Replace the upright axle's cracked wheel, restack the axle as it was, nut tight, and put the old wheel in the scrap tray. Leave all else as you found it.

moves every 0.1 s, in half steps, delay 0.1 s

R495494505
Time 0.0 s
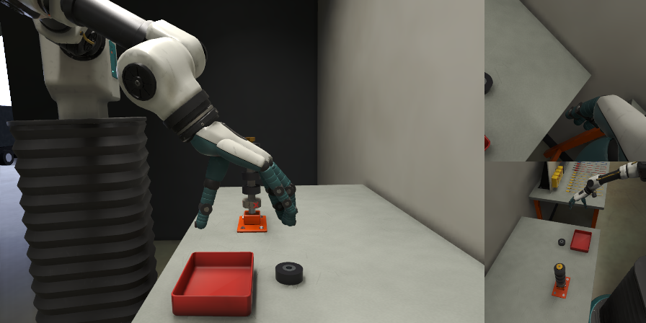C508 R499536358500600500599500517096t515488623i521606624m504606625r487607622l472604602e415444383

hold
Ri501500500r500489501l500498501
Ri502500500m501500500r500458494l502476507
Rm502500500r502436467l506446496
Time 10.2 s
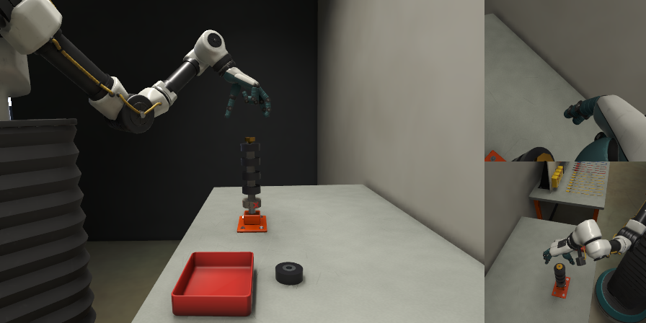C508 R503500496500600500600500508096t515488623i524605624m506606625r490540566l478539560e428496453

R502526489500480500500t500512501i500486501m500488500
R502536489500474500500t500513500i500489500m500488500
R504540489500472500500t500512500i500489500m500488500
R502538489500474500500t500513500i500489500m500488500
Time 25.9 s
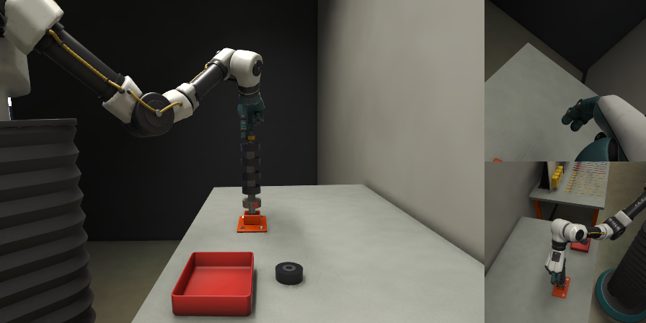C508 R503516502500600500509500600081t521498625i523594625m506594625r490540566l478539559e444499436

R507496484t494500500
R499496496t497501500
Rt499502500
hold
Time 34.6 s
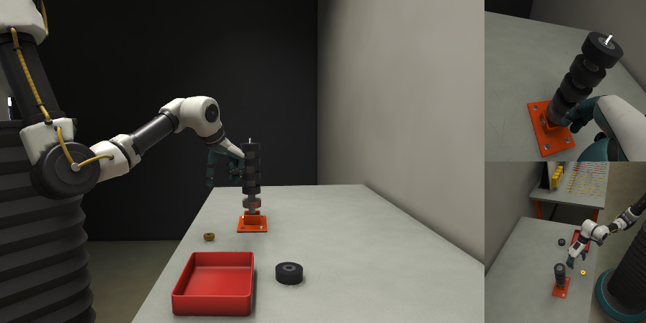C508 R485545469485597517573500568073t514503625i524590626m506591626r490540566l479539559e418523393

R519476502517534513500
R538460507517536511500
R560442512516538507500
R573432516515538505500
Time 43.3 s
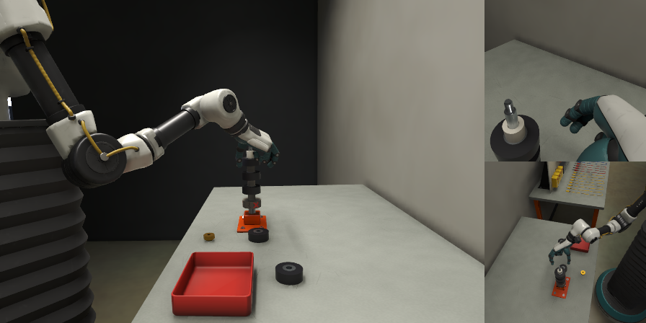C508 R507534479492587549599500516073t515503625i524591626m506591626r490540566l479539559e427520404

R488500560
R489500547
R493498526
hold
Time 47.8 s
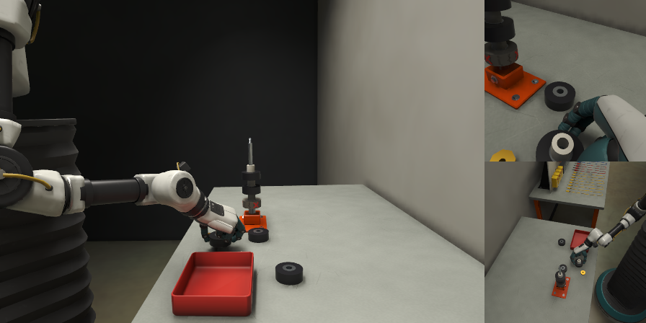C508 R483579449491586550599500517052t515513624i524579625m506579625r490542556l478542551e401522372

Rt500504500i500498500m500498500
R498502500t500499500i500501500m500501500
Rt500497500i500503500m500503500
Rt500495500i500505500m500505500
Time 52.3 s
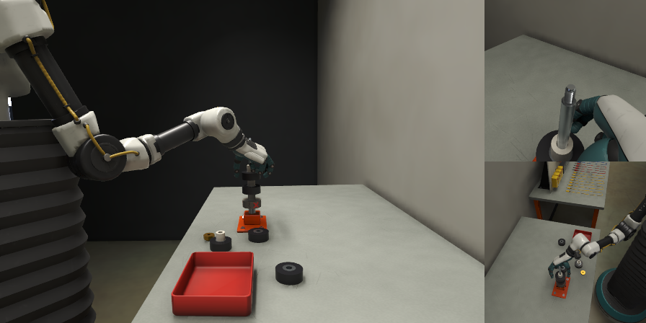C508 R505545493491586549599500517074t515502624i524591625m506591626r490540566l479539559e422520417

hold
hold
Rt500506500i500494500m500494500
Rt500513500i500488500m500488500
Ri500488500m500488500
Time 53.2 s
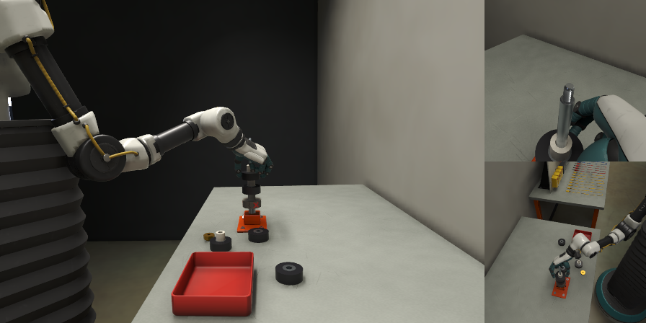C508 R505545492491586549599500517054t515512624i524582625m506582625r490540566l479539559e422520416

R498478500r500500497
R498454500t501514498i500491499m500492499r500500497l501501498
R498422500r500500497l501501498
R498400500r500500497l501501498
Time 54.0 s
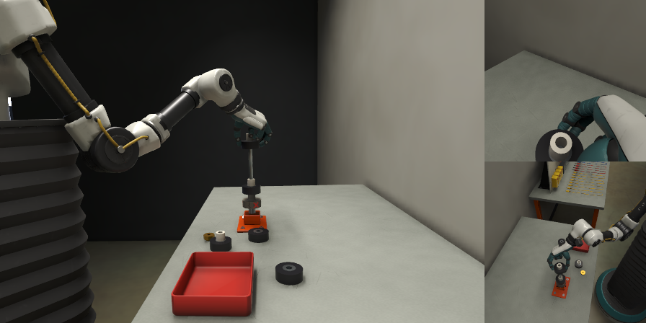C508 R505518492492586550599500517052t515513624i524580625m506580625r490540559l479540553e427517421

R515434485
R533462471r499501499l500501499
R556488452
R569510437
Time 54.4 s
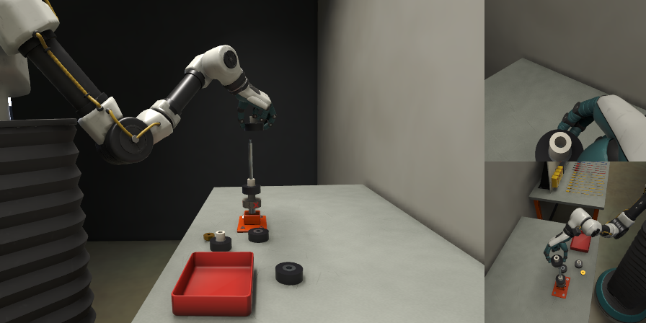C508 R510507489491587549599500517052t515513624i524580626m506580625r490541557l479541552e435512422

R567536437r500502499
R555562448
R539586461
R529602470
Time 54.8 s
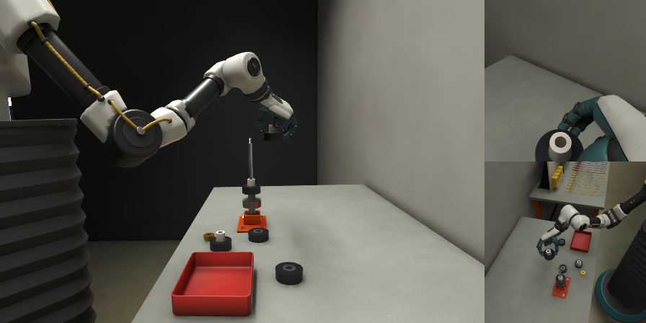C508 R523517477491587549599501517052t515513624i524580626m506580625r490543556l478542551e444510407

R523610475
R523612475
R525614474
R525614472
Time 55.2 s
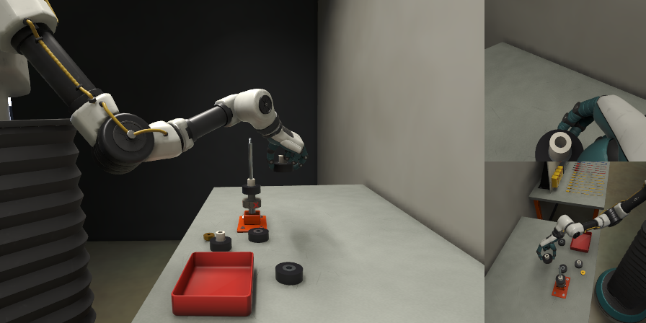C508 R529539472491586549599501517052t515513624i524580626m506580625r490543556l478542551e442512400

R521614475
R518612480
R514612487
R507608493
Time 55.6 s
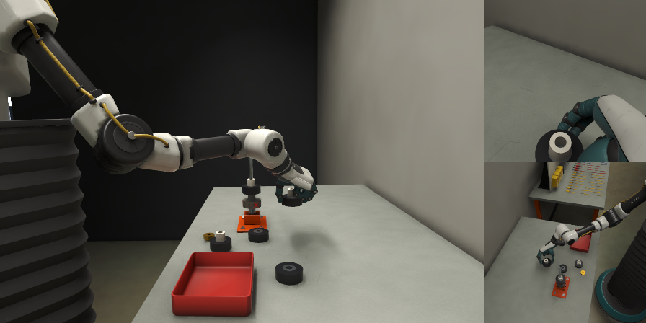C508 R534562468491586550599501517052t515513624i524580626m506580625r490543556l478542551e442512401

R502590498
R496570501
R496542501
R496526501t501511499i499494499m500495499
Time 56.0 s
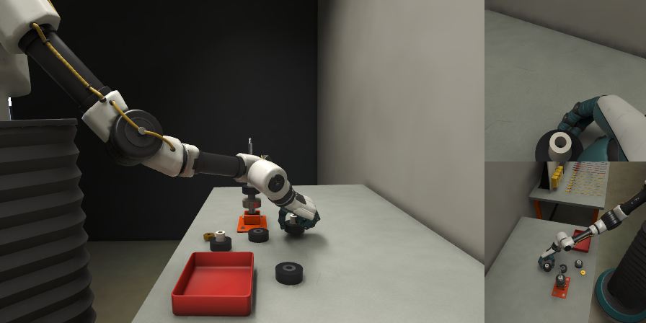C508 R534579467491586550599500517052t515513624i524580626m506580625r490543556l478542551e444510409

R496510501t500504500i500498500m500498500
Rt500499500i500501500m500501500
Rt500497500i500504500m500503500
Rt500495500i500505500m500505500
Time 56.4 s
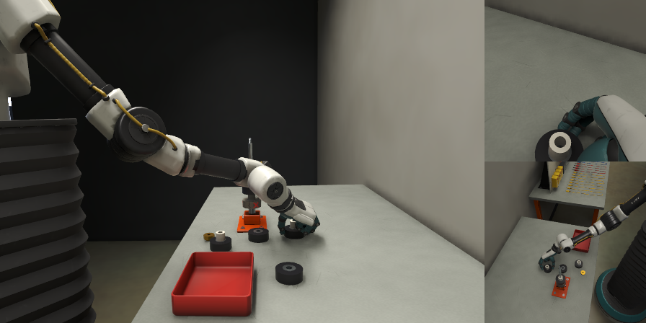C508 R534582467492586550599500517054t515512624i524581626m506581625r490543556l478542551e445509412

Rt500489500i500511500m500511500r500498504l500499502
Rt500492500i500508500m500511500r500499503l500498505
Ri500504500m500510500r500498507l500499504
Rm500506500
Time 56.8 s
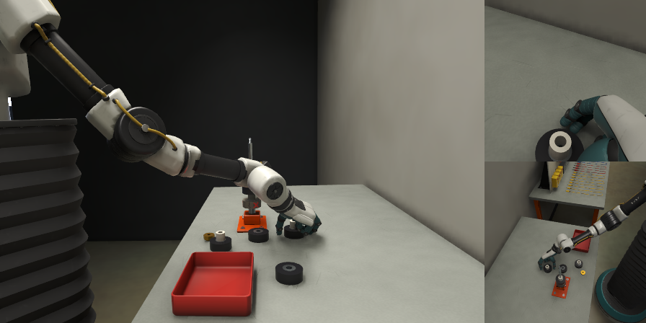C508 R534582467491586549599500517074t515503624i524591626m506592625r490542559l478540554e445509412

Rr500500504l500500502
Rr500500502
Rm500500501r500500502
Rt500501500m500499500l501500502
Rm500498500r500500502
R498486500m500497500
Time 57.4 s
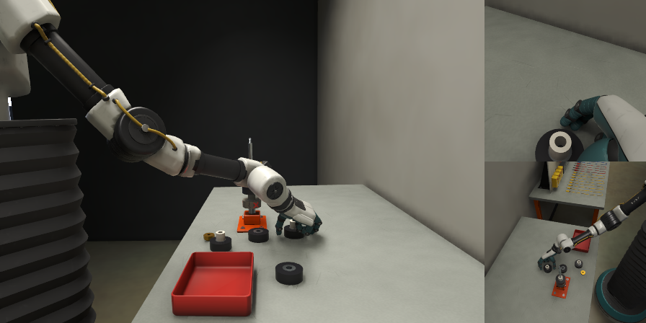C508 R534582467491586549599500517075t515502624i524591626m506595625r490541565l478540558e445509412

R498470500m500497500l500499501
R496446499m500497500
R494428499
R482420504
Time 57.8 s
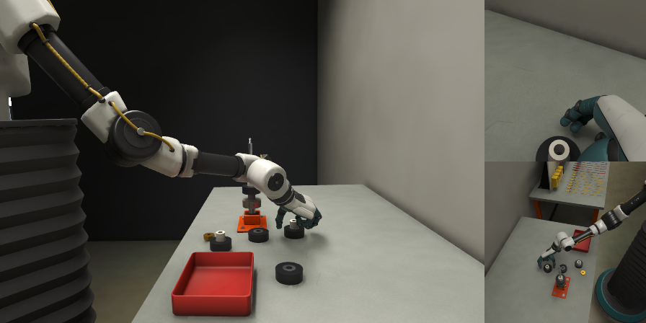C508 R534576467491587549599500517073t515503624i524591626m506591625r490541566l478539559e444510409

R463428510
R438440517
R415446525
R406452531
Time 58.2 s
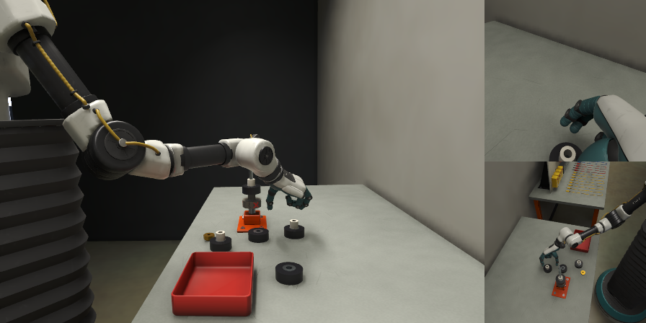C508 R526563469492587549599500516073t515503624i524591626m506591625r490541566l478539559e437515401

R408458539
R424468548
R445480558
R464490564
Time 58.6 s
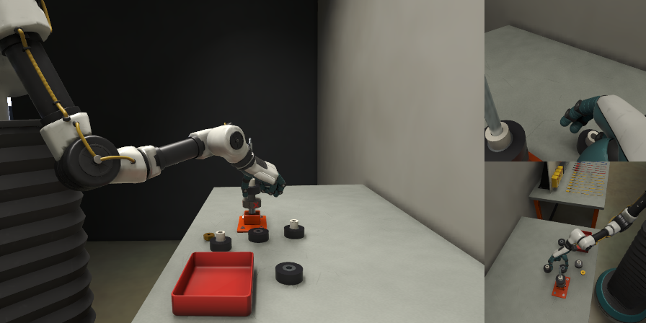C508 R510556476492587549599500516073t515503624i524591626m506591625r490541566l478539559e425521400

R477498568
R484502562
R488500553
R491498537
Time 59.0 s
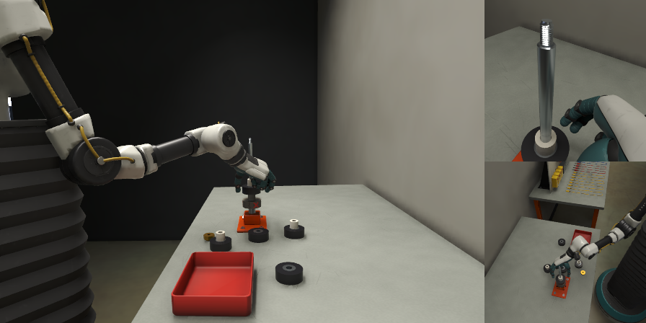C508 R506556489491586549599500517073t515503624i524591626m506591625r490541566l478539559e421521412

hold
hold
hold
Rt500506500i500496500m500494500
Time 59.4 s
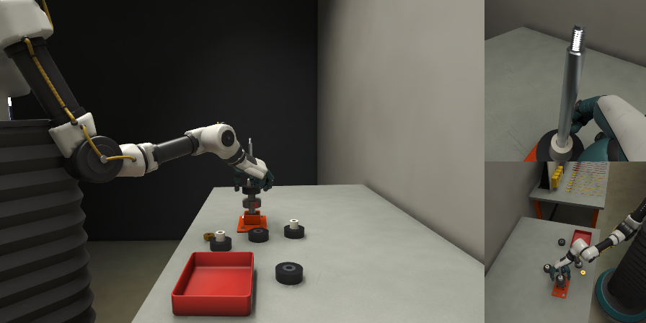C508 R505556492491587549599500517073t515503624i524591626m506591625r490541566l478539559e420521416

Rt500512500i500490500m500488500
Rt500512500i500490500m500488500
Rt500504500i500490500m500495500
Rt500498500i500496500m500501500
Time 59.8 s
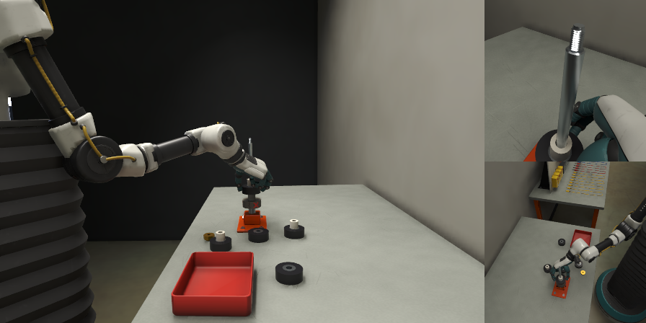C508 R505556492491586549599500517054t515512624i524582626m506581625r490541566l478539559e420521416

Rt500502500i499499500m500498500
Rt500508499i499498499m500495499r500500498l501500499
Rt501514499i499494499m500492499r500500497l501500497
R498494500t501514498i499493499
R498478500t501515498i499491499m500491498r500500497l501500497
R498456500r500500497l501501497
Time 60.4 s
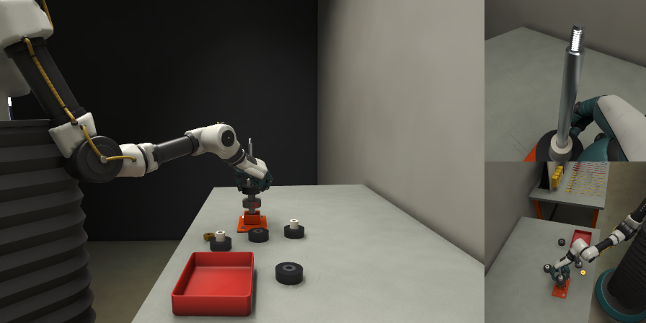C508 R505556492491587549599500517052t515513624i524580625m506580625r490540564l479539557e420521416

R498422500
R498396500r500500497l500500498
R498380500l500500498
R498376500r500500497
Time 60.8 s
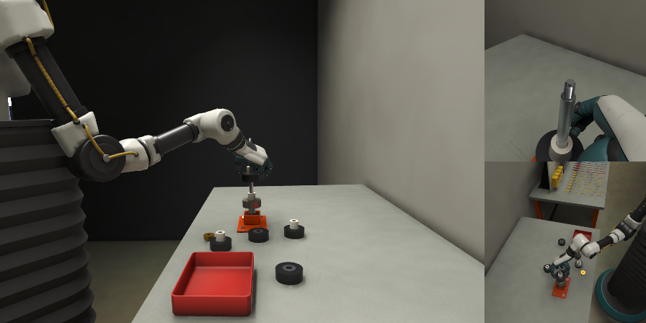C508 R505543492492586550599500517052t515513624i524580625m506580625r490540561l479540554e422520417

R498374500
R496376499r500501498l500501499
R495390497
R498412490500498500500
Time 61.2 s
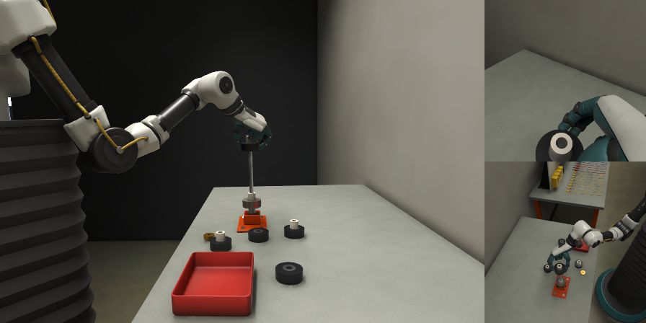C508 R505519492492586550599500517052t515513624i524580625m506580625r490540558l479540552e428516421

R500442469500496500500r499501499l500501499
R503470444500494500500
R503498416500490500500
R504518399500488500500t500515498r500501499
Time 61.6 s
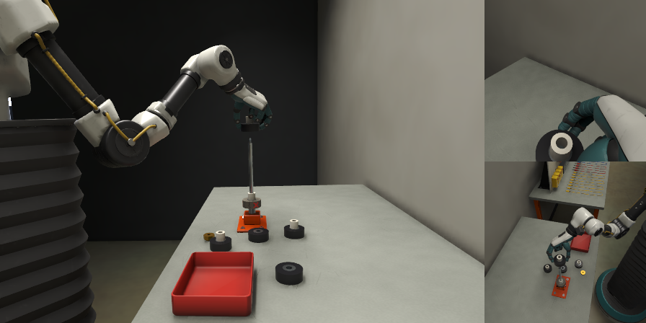C508 R506507487491587549598500519052t515513624i524580625m506580625r490542557l478541551e435514418

R502546402500486500500
R501572416500486500500
R500592431500488500500
R501600443500490500500
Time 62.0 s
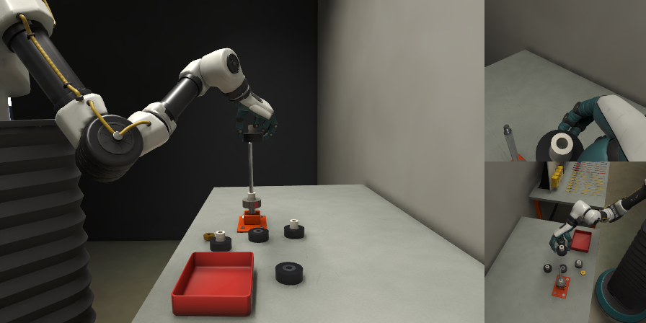C508 R507516468487587548596500527052t514513624i524580625m506580625r490542556l478541551e440513386

R501606447500490500500
R501608445500490500500
R503606442500490500500
R503606442500490500500
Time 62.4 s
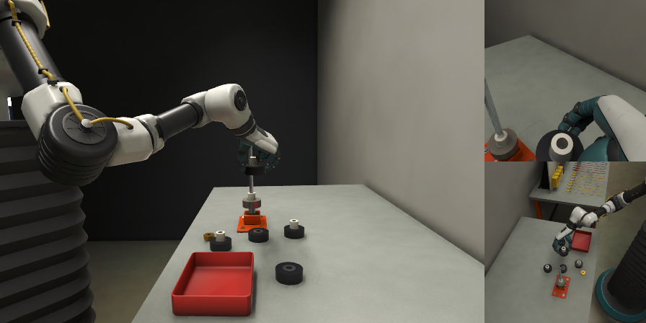C508 R507537457483587547594500534052t514513624i524580625m506580625r490542556l478541551e436509368

R503608446500490500500
R502608451500492500500
R499610465500494500500
R498610480
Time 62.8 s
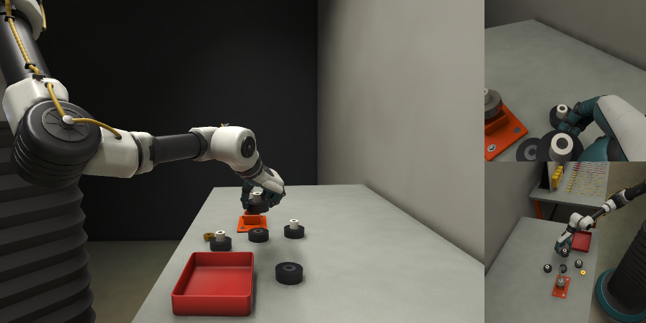C508 R508559446479586546591500540052t514513624i524580625m506580625r490542556l478541551e433509363

R498594492
R500572498
R498544502
R498528502t501511499i500494500m500494499
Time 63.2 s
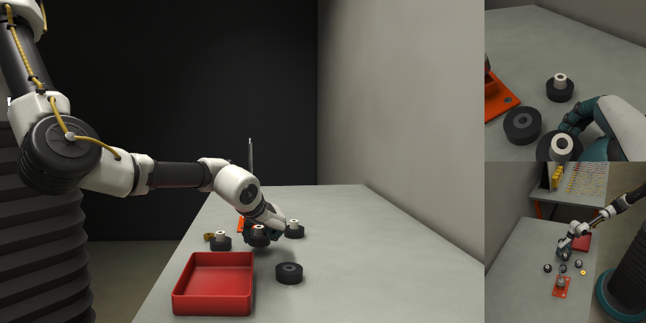C508 R508578443479586546591500542052t514513624i524580625m506580625r490542556l478541551e430513370

R498512500t500504500i500498500m500498500
R498502500t500499500i500501500m500501500
Rt500497500i499503500m500503500
Rt500495500i499505500m500505500
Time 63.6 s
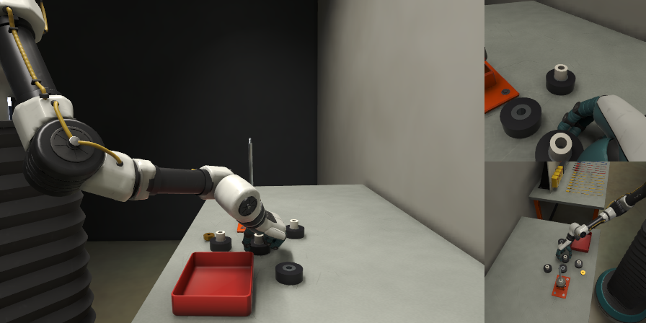C508 R508582443479586546591500542053t515512624i524580625m506580625r490542556l478541551e430515373

Rt500490500i500511500m500511500r500500503l500500503
Rt500492500i500509500m500509500r500499504l500499503
Rt500495500i500505500r500498507l501498506
Rt500499500r500499504l500499504
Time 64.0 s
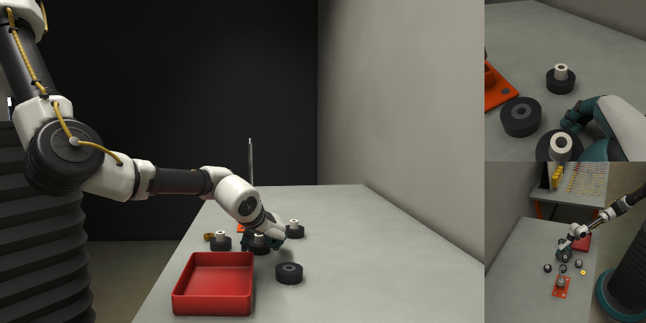C508 R508582443479586546591500541072t515503624i524590626m506590625r490542559l478541553e430515373

Rm500499500r500500503l500500503
Rm500499500r500500502l500500502
Rr500500502
Rr500500502
Rr500500502l500500501
hold
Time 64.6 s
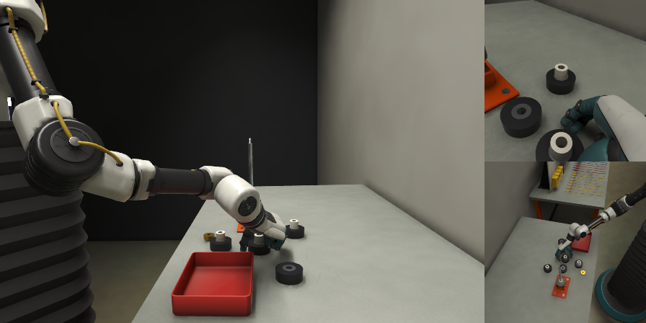C508 R508582443479586546591500541073t514502624i524591626m506591625r490541566l478540559e430515373

Rr500499501
Rl501499501
hold
hold
R500498502
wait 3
R498478502
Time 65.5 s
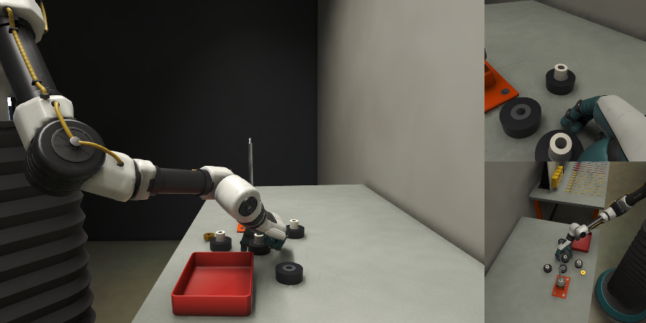C508 R509582443479586546591500542073t514502624i524591626m506590625r490540566l479539560e430515373

R496456503m500501500
R499432504
R498424509500502500500
R498436531500506500500
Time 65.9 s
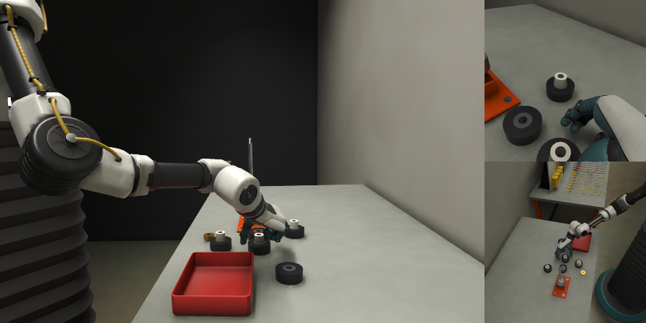C508 R509575443479587546591500541074t514502624i524591626m506591625r490540566l479539560e430513369

R497458556500512500500
R498478588500520500500
R498488609500526500500
R495494617500526500500
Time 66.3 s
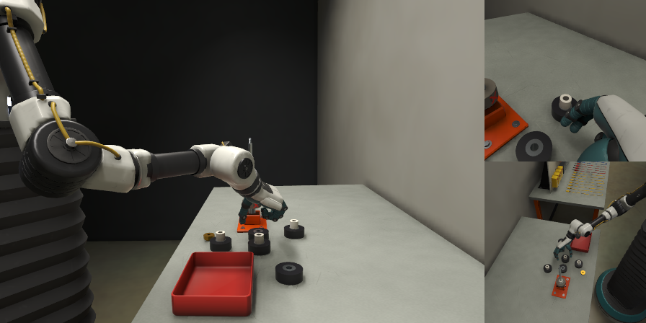C508 R509566453483587547594500534074t514502624i523591626m506591625r490540566l479539560e428516375

R495496613500522500500
R492498600500516498500
R491498586500510498500
R489500576500506500500
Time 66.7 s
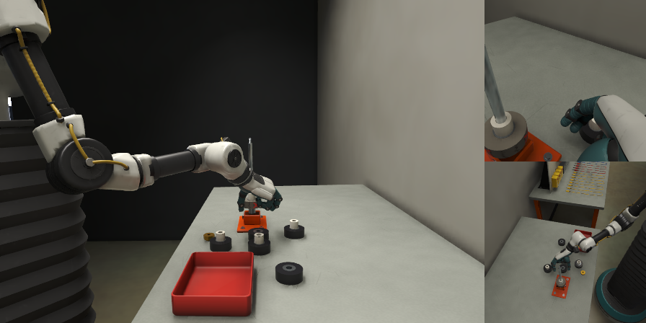C508 R508566475490586549598500520074t514502624i524591626m506591625r490540566l479539560e422522399

R489502574
R487502564
R490500549
R493498528
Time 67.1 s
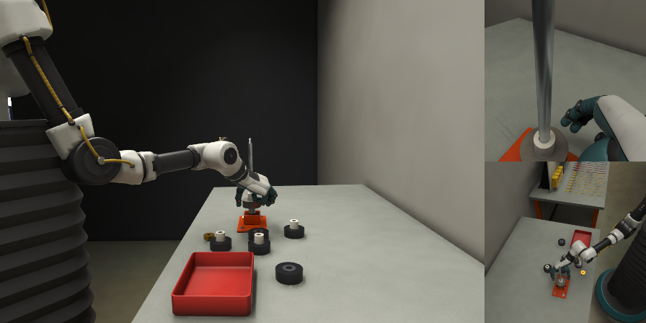C508 R506567489491586550599501517074t514502624i524591626m506591625r490540566l479539560e421521414

hold
hold
hold
hold
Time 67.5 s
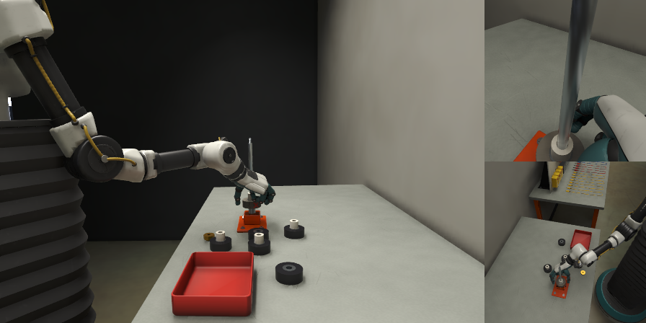C508 R505567493491586550599500517074t514502624i524591626m506591625r490540566l479539560e420520417

hold
hold
R496498499
hold
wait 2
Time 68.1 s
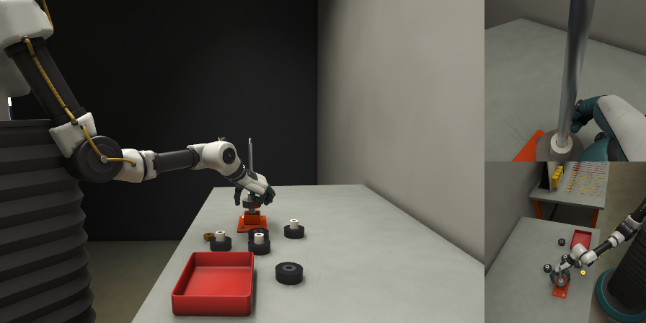C508 R505567492491586550599500517074t514502624i524591626m506591625r490540566l479539560e420521416

R498496500t501506500i500495500m500494500
Rt501512500i500489500m500488500
Rt500512500i500489500m500488500
Rt500501500i500499500m500498500
Rt500504500i500499500m500499500r500500499l500500499
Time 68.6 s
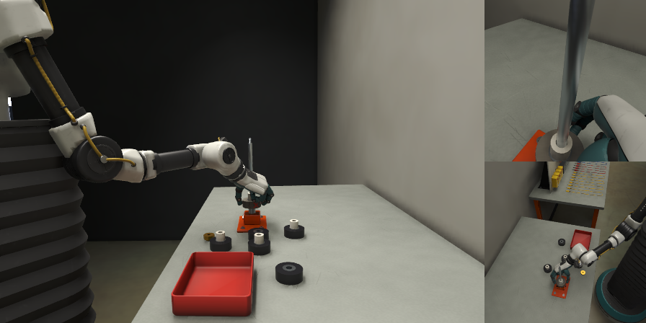C508 R505567492491586550599500517055t515512624i524582626m506582625r490540566l479539560e420521416

Rt501510499i500497499m500497499r500500497l500500498
R498494500t501515498i500493499m500493498l501500497
R498478500m500493499r500500497
R498454500t500514499i499492500m500491499r500500497l501501497
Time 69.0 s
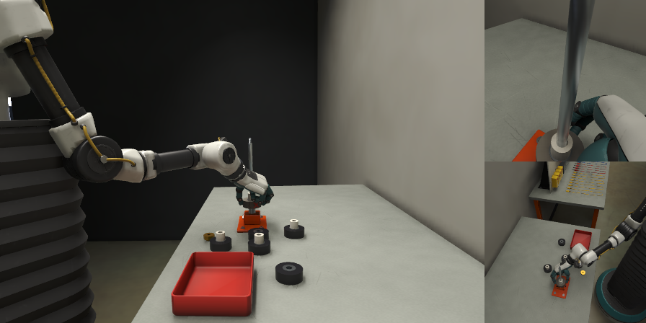C508 R505567492491586549599500517052t516514624i524581625m506581625r490540564l479539557e420521416

R498424500r500500497
R498400500r500500497l500500498
R498380500t501515498r500500497l500500498
R498376500
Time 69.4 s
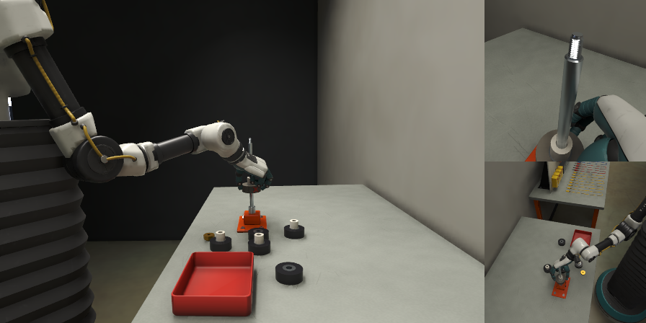C508 R505552492491586550599500517052t515513625i524580626m506580625r490540560l479539555e420521416

R498374500r500501497l500501498
R498372500
R498374500
R498376500r499501499l500501499
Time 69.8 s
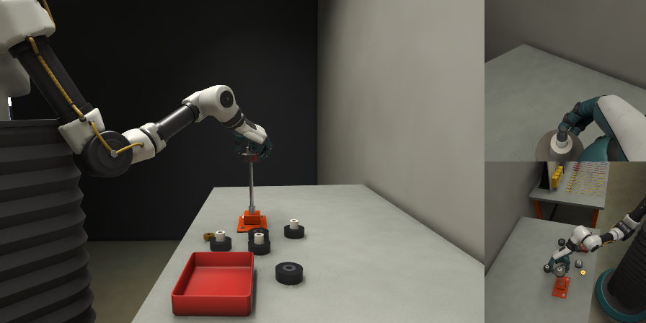C508 R505528492492586550599500517052t515514625i524580626m506580625r491541557l479540552e425519419

R497394496
R502414491
R513446473r500501499l500501499
R525472450
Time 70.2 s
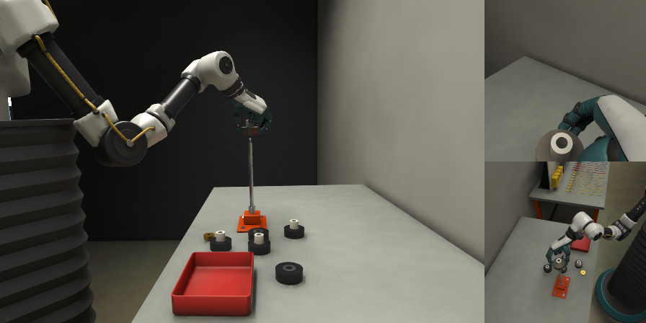C508 R506509491491586550599500517052t515514625i524580626m506580625r490541557l478541552e431514423

R538496425
R547514409
R548538405
R543558412
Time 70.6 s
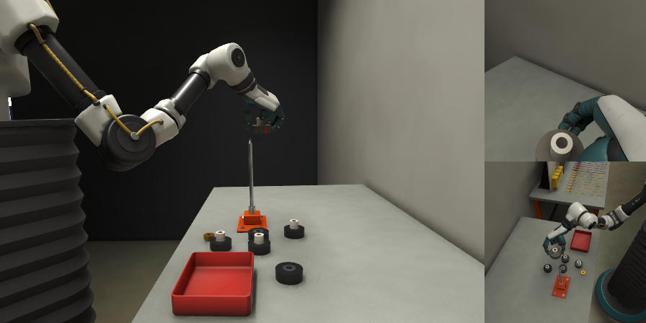C508 R514510476491587549599500517052t515514625i524580626m506580625r490542556l478542551e441512407

R537576421
R534582428
R533588430
R535588430
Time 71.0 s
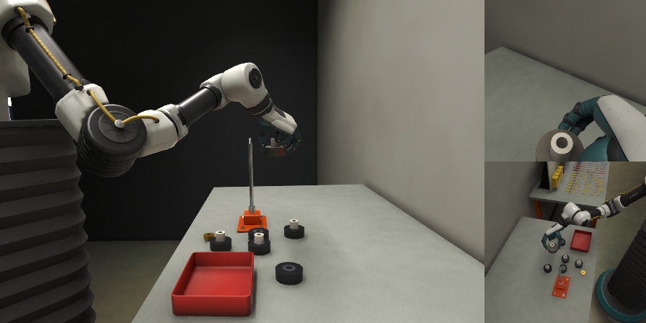C508 R522525461491586550599501517052t515514625i524580626m506580625r490542556l478542551e444509384

R534590428
R534590428
R535588430
R535590430
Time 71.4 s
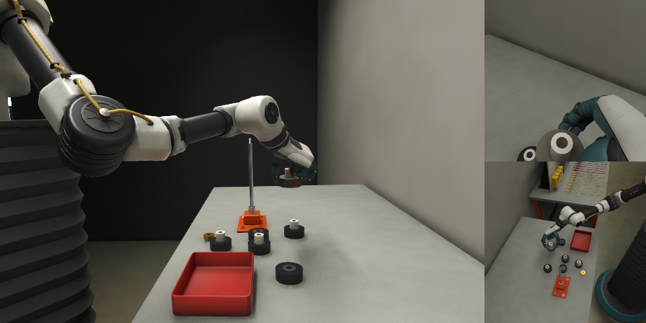C508 R530544447491586550598501517052t515514625i524580626m506580625r490542556l478542551e443506372

R533590432
R530592437
R521598455
R511602475
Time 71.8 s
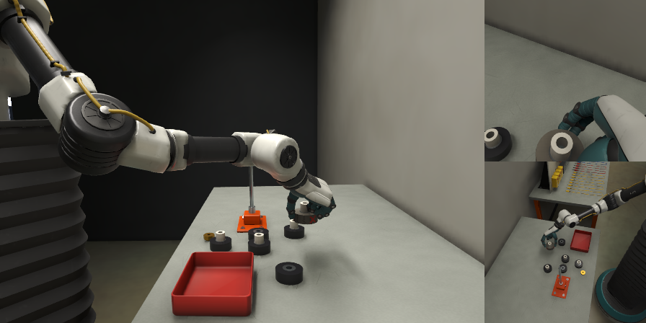C508 R537562434491586550598501517052t515514625i524580626m506580625r490542556l478542551e444506372

R502592491
R500568498
R498542500
R496526501t501511499i500495500m500494499r500501500
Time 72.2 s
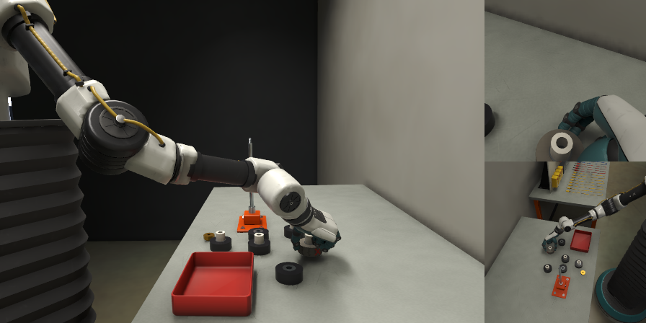C508 R538579431491586550599500517052t515514625i524580626m506580625r490542556l478542551e446508382

R496510501t500504500i500498500m500498500
Rt500499500i500501500m500501500r500499500
Rt500497500i500503500m500503500r500499500
Rt500495500i500505500m500505500
R496498501t500494500i500506500m500506500r500500503l500498504
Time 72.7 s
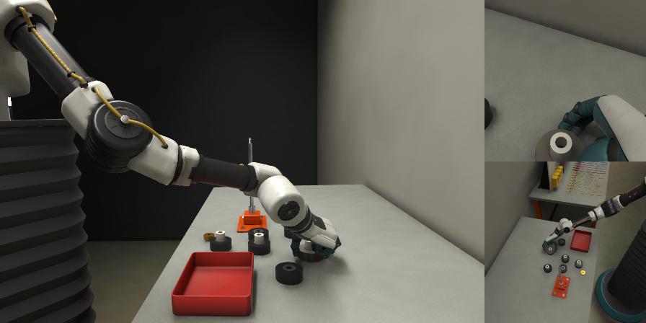C508 R538582432491586550599500517055t515512625i524582626m506582626r490542556l478542551e446508385

Rt500496500i500504500m500504500r500499503l500499503
Ri500501500r500499507l501498506
Rl500500503
Rl500500503
